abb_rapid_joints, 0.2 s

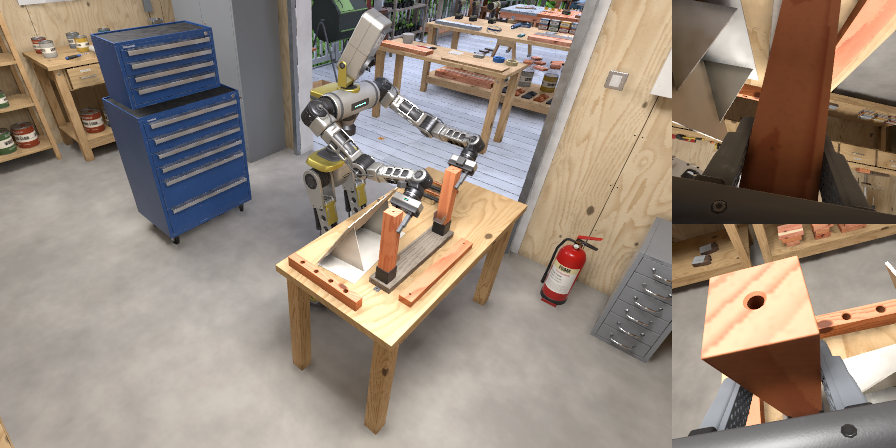R joints 50 -10 10 57 112 97 75, 571 -350 980, 1 -79 -61, -100 -1 0, 50. L joints 57 20 -41 57 -87 81 -71, 570 67 981, 0 -79 -61, 100 0 0, 50. Torso joints 467. Base. Camera 1206 -1370 1860, -53 60 -59, 74 68 2
T_ROB_R: MoveAbsJ [50.2,-9.9,10.2,56.9,112.2,96.8,75.4], vmax, fine, tool0;
T_ROB_R: g_MoveTo 49.9;
T_ROB_L: MoveAbsJ [57.0,20.3,-40.7,57.3,-86.6,80.7,-71.0], vmax, fine, tool0;
T_ROB_L: g_MoveTo 49.9;
Set_torso [466.6];
Set_base [0.0,0.0,0.0];

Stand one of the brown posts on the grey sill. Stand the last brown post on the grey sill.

T_ROB_R: MoveAbsJ [50.1,-9.9,10.2,56.9,112.3,96.7,75.5], vmax, fine, tool0;
T_ROB_R: g_MoveTo 75.9;
T_ROB_L: MoveAbsJ [57.1,20.2,-40.9,57.1,-86.8,80.9,-70.9], vmax, fine, tool0;
T_ROB_L: g_MoveTo 75.9;
Set_base [-0.1,0.0,0.0];
